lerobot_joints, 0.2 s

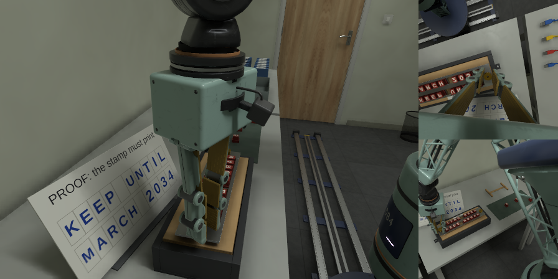R joints -29 28 120 0 33 -126, 582 307 110, 0 -1 -100, 41 91 0, 25. Torso joints 37. Base. Camera 512 624 413, 18 -88 -43, -98 -21 3
{"j1.pos": -29.2, "j2.pos": 27.7, "j3.pos": 119.7, "j4.pos": -0.5, "j5.pos": 32.7, "j6.pos": -126.0, "grip.pos": 14, "t1.pos": 37.5, "forward.pos": 0.0, "left.pos": 0.0, "turn_left.pos": 0.0}

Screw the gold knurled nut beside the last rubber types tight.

{"j1.pos": -29.0, "j2.pos": 27.9, "j3.pos": 119.2, "j4.pos": 0.6, "j5.pos": 33.0, "j6.pos": -107.0, "grip.pos": 11, "t1.pos": 37.5, "forward.pos": 0.0, "left.pos": 0.1, "turn_left.pos": 0.0}
